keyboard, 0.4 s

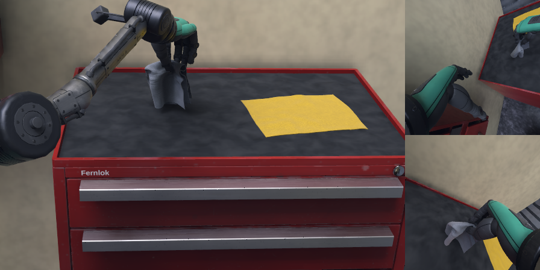R -48 474 1286, 11 93 35, 27 -36 89, 0, tips 15 36 125, 23 49 125, 4 50 126, -12 47 122, -28 49 109. L -343 317 1323, 0 100 0, -65 0 -76, 96, tips 15 12 123, 21 -106 124, 4 -106 125, -13 -107 122, -28 -104 102. Camera 1541, 2 44 90, 100 -3 0

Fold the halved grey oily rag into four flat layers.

R> d7 r2 w22 i7 l2
